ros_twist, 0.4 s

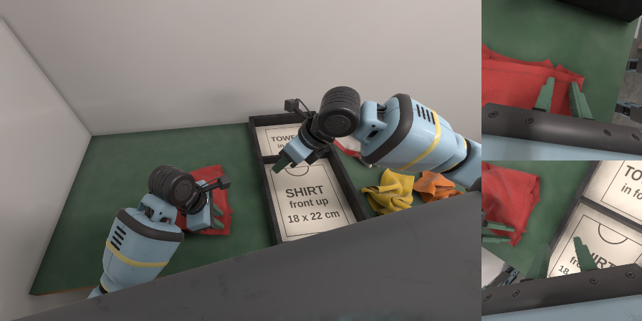R 437 -215 941, 22 30 -93, 54 -83 -13, 40. L 379 -24 828, -5 -37 -93, -99 13 0, 26. Base. Head -15 52. Camera 129 -19 1399, 59 -16 -79, -26 -97 0

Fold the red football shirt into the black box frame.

right_twist: {linear: {x: 0.000, y: 0.000, z: 0.000}, angular: {x: 0.00, y: 0.00, z: 0.00}}
right_gripper: {position: 0.040}
left_twist: {linear: {x: 0.000, y: 0.000, z: -0.009}, angular: {x: 0.00, y: 0.00, z: 0.00}}
left_gripper: {position: 0.026}
cmd_vel: {linear: {x: 0.000, y: 0.000}, angular: {z: 0.000}}
head: {pan: 0.00, tilt: 0.00}
